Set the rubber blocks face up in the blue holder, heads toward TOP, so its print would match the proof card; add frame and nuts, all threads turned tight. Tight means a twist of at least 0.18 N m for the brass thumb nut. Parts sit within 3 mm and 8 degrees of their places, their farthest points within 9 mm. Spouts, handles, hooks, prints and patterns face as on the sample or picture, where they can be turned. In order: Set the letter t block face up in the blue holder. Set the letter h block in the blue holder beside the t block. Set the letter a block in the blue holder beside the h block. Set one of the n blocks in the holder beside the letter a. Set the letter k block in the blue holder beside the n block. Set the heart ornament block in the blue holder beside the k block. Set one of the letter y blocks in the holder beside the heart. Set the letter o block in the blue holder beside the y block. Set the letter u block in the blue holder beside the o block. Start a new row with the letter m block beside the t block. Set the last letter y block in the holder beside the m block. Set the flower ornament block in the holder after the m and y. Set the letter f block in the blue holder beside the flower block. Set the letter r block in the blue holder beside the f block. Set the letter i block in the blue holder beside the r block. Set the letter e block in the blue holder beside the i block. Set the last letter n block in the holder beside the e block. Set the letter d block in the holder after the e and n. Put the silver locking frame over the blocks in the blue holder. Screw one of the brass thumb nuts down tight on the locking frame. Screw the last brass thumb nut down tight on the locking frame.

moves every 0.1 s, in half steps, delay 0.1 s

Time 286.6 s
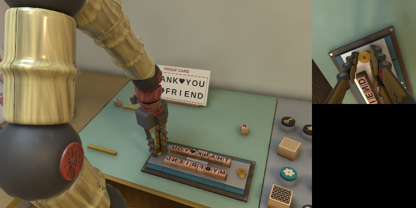C535 R487656413500600500571500571023e467511344

R502496499500588500500
R502496499500614500500
R502498499500608500500
R499498498500572500500
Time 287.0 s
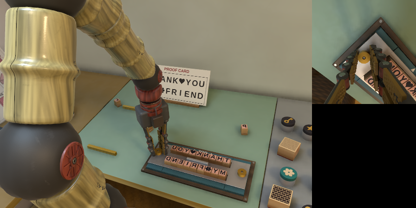C535 R487656413500600500595500531024e467511344

hold
R499498498500506500500
hold
hold
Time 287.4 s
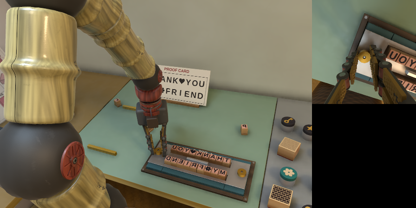C535 R487656413500600500600500500023e467511344

R499498498500502500510
R499498498500502500507
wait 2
R501496497
R501496497
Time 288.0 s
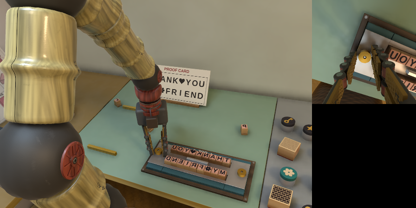C535 R487656413500600500600500499032e467511344

R501490497
R501480497
R502468499
R502464499
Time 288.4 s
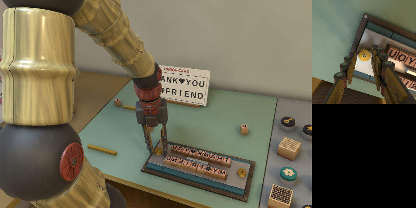C535 R487654413500600500600500499030e466511343

R499470498
R499482498
hold
R502498499
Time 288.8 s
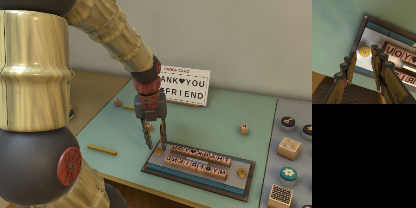C535 R487649413500600500600500499030e465509339

hold
R502494499500498500540
R506478498500496500540
R513462499500494500540
